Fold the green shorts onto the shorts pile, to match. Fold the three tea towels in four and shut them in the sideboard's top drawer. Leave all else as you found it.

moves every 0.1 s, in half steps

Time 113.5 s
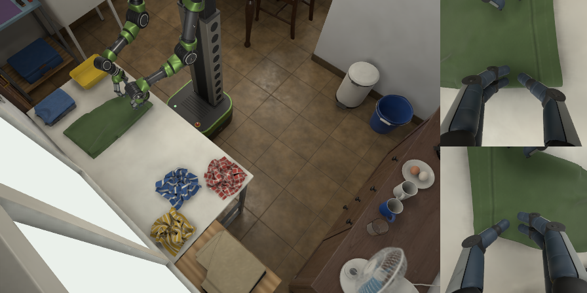C565 R338879517508589456449466421012t500485646i512515647m488514647e369809600 L362879494456590505575534557013t500515646i512486647m488485647e443810532

hold
hold
R502502504 L502502504
R502508501 L501508503
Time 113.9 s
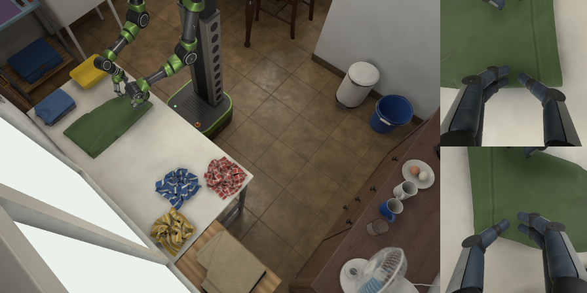C565 R338879517508589456449466421012t500485646i512515647m488514647e369810601 L362879494456590505575534557013t500515646i512486647m488485647e443810532

R501518503503500499500 L501518503501500498500
R499524502504500498500 L501524503502500497500
R501528503504500498500 L501528503
R501530503504502498500 L500530504504502498500
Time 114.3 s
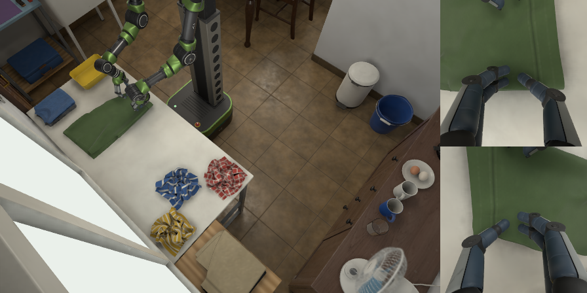C565 R338884517509590458449468420012t500485646i512515647m488514647e368809599 L362884495457590506575532557013t500515646i512486647m488485647e442809531

R502530504504502498500 L500530504504502498500
R502530504504500498500 L501528505
R501524503504500498500 L502524504502500497500
R501518503 L501518503
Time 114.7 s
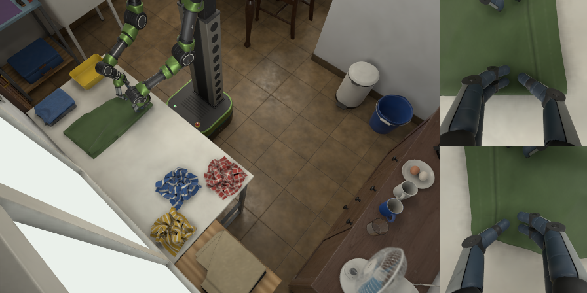C565 R338888517510591460448470420012t500485646i512515647m488514647e367808597 L362889495459591508576530558013t500515646i512486647m488485647e439808529

L501510503
R502504501
hold
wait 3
R502500501 L500500500
